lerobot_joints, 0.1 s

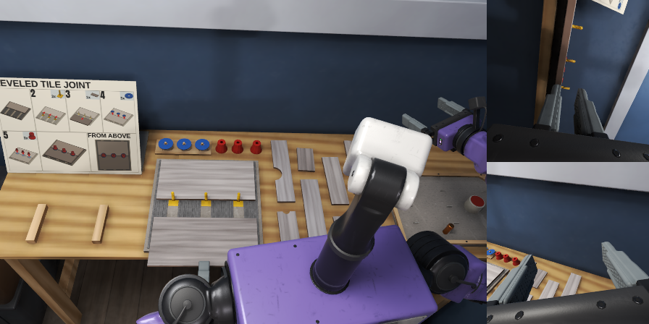R joints 147 122 77 144 61 76 -17, 416 -375 393, 94 16 -29, 22 -95 21, 94. L joints 112 131 -21 136 75 -61 55, 257 197 35, 99 -17 0, 0 0 100, 22. Torso joints 732. Base. Camera -183 236 1048, 60 -16 -78, -19 -98 6
{"right_j1.pos": 147.4, "right_j2.pos": 122.1, "right_j3.pos": 76.7, "right_j4.pos": 143.7, "right_j5.pos": 60.9, "right_j6.pos": 76.1, "right_j7.pos": -16.5, "right_grip.pos": 100, "left_j1.pos": 111.6, "left_j2.pos": 131.0, "left_j3.pos": -21.3, "left_j4.pos": 135.8, "left_j5.pos": 75.0, "left_j6.pos": -61.4, "left_j7.pos": 55.5, "left_grip.pos": 24, "t1.pos": 731.5, "forward.pos": 0.0, "left.pos": 0.0, "turn_left.pos": 0.0}

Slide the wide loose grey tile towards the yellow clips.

{"right_j1.pos": 147.3, "right_j2.pos": 121.9, "right_j3.pos": 76.4, "right_j4.pos": 143.5, "right_j5.pos": 60.7, "right_j6.pos": 75.8, "right_j7.pos": -16.3, "right_grip.pos": 100, "left_j1.pos": 116.0, "left_j2.pos": 132.6, "left_j3.pos": -20.9, "left_j4.pos": 136.1, "left_j5.pos": 77.2, "left_j6.pos": -56.3, "left_j7.pos": 51.8, "left_grip.pos": 24, "t1.pos": 731.5, "forward.pos": 0.0, "left.pos": 0.0, "turn_left.pos": 0.0}
